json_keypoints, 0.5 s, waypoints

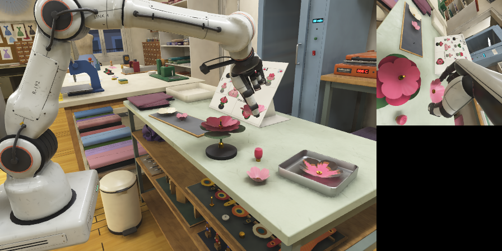R 741 67 160, 37 -6 -93, 26 97 3, 53, tips 22 17 177, 22 118 178, 9 62 90, -14 59 81, -31 59 73. Base. Camera 364 -680 398, 19 92 -34, 97 -22 -6
{"arm": {"points": [697.1, 75.0, 271.2, 732.0, 32.1, 158.7, 750.5, 102.3, 161.2], "thumb": [21.6, 16.5, 176.7], "index": [21.7, 118.5, 177.8], "middle": [9.2, 62.5, 90.4], "ring": [-14.3, 59.0, 80.6], "little": [-30.9, 59.0, 73.0]}, "base": [0.0, 0.0, 0.000]}

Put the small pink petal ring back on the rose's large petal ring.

{"arm": {"points": [595.0, 88.4, 305.6, 622.8, 46.7, 192.8, 648.9, 98.5, 195.0], "thumb": [22.5, 31.0, 175.8], "index": [22.7, 105.2, 177.3], "middle": [9.2, 63.3, 89.8], "ring": [-14.4, 61.7, 79.2], "little": [-30.3, 58.9, 72.8]}, "base": [-0.2, 0.2, 0.000]}
